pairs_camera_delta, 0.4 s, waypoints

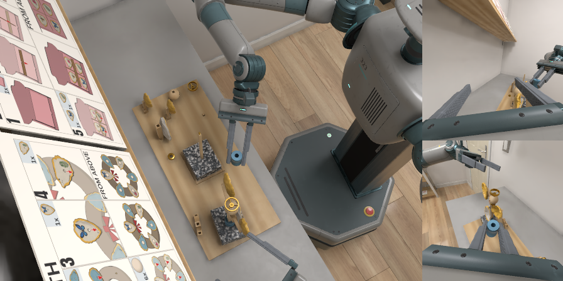R 71 54 1239, -11 95 30, -99 -14 8, 30. L 61 296 1086, -79 -53 31, 58 -81 8, 128. Base. Camera 1404, -1 -39 -92

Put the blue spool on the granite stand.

R: position x=-79 y=-75 z=-23 rotation rx=+0.4 ry=+4.8 rz=+11.2 grip=-10 | L: position x=-1 y=+0 z=+0 rotation rx=-0.1 ry=+0.0 rz=+0.0 | base forward=+0 left=+0 turn_left=+0.0
